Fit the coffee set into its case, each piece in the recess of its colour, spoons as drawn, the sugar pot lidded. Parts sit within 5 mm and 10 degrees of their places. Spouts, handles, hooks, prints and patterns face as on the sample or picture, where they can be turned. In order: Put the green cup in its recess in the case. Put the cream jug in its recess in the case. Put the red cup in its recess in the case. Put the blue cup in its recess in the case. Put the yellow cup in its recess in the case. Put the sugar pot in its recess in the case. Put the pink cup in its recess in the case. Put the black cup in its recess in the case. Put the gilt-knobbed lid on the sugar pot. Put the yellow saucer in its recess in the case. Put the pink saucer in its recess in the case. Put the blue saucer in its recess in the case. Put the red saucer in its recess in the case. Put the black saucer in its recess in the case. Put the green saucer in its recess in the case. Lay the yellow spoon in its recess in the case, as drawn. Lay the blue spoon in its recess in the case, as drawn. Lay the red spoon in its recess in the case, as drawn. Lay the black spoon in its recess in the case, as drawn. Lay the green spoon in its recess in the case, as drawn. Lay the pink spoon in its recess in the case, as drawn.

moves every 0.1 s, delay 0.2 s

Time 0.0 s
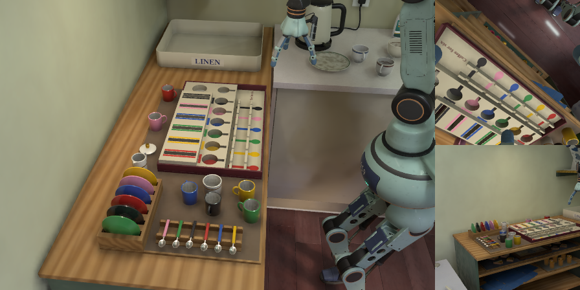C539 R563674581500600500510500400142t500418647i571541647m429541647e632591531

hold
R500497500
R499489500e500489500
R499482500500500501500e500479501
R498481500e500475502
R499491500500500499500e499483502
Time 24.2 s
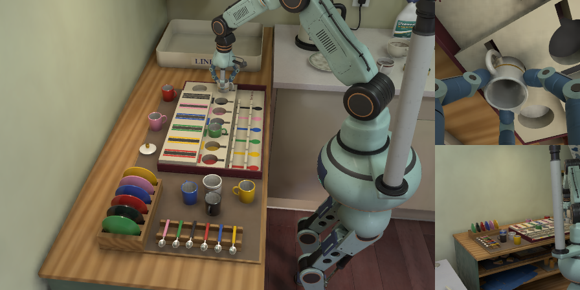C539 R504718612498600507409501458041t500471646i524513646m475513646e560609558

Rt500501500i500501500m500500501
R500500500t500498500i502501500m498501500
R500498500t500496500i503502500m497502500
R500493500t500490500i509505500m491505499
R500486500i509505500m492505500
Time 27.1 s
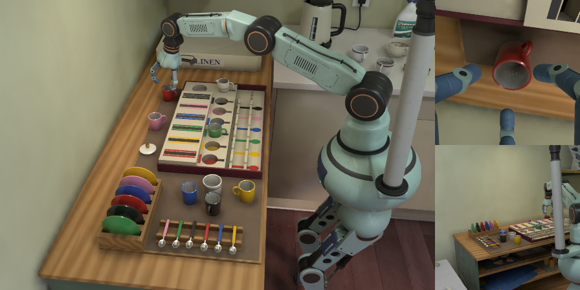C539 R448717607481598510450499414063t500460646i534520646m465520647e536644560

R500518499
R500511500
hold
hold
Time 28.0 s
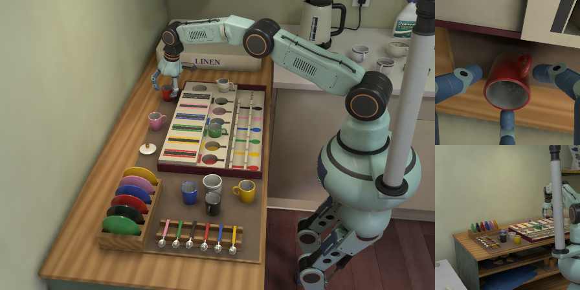C539 R448724607482598510451500413058t500463646i532519646m468518647e535646560

Rt500504500i496498500m504498500
Rt500504500i496498500m504498500
Rt500504500i496498500m504498500
Rt500499500i499500500m501500500
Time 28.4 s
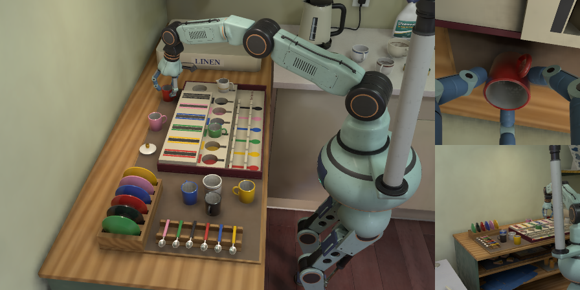C539 R448724607482598510451500413048t500468647i527516647m472516647e535646560

Rt500503499i494497498m506497498
Rt500508498i489494496m511494496
Rt500511496i486492494m515492494
Ri487492495m514492495
R500497499t500510497m513492495
R500491498
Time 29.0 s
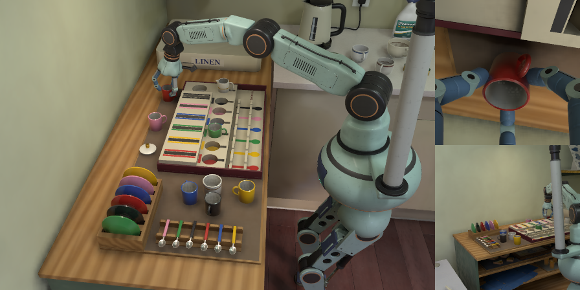C539 R448724607482598510451500413045t500469646i526515646m473516646e535646560

R503481492500499500500
R508468482500498500500
R514463469500496500500
R519467456500495500500
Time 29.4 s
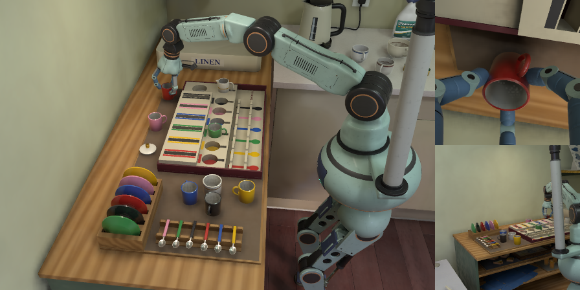C539 R449718605482598510451500413045t500469646i526515646m474515646e537638557

R523477448499494500500
R524489444499494499500
R524498444500494499500m511491496
R524500444500493499500
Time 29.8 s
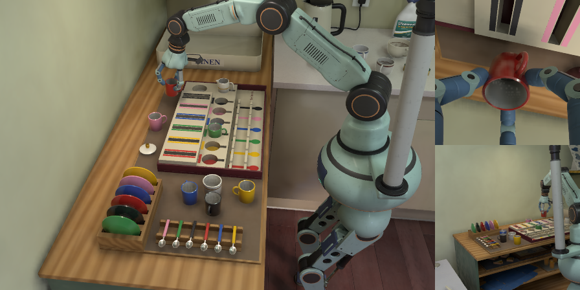C539 R458705585480598508458499409045t500469646i525515646m474516646e547614544

R525500443499493499500
R524500444499494499500
R524500445499494499500
R524500444499494499500
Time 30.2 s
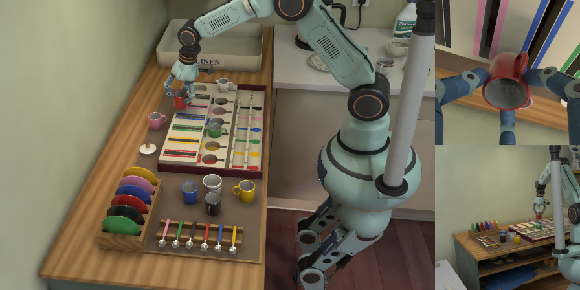C539 R468705560480598507467500405045t500468646i525515646m474515646e556602533

R524500443500493500500
R523500444500493500500
R524500443499494499500
R524500445499494499500
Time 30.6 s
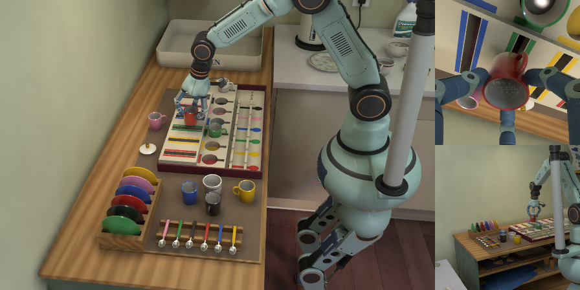C539 R479705535479598505477500403045t500468646i525515646m474515646e565594523

R522500448499494500500t500511496i490492496m511491496
R519500454499495500500
R514505466500496500500
R509514479
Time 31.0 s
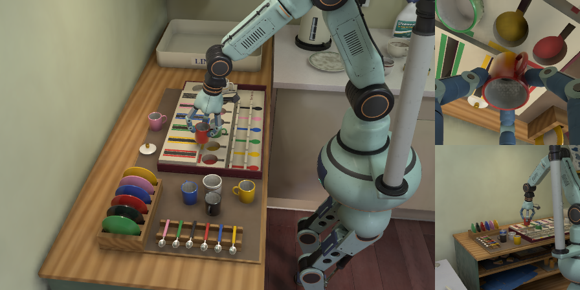C539 R489705512479598503485500401045t500468646i525514646m474515646e572590516

R504519490499499499500
R500517497m510490496
R500512500
hold
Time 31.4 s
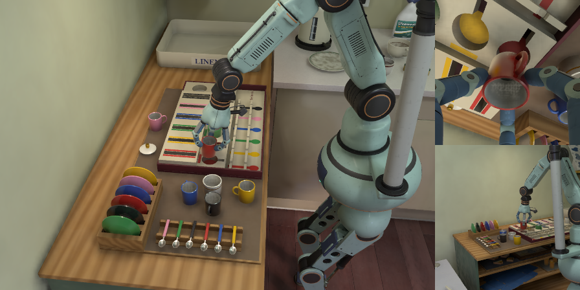C539 R492711504479598502488500401045t500468646i526514646m474515646e569592513

hold
hold
R500500500
R500501500500501498500
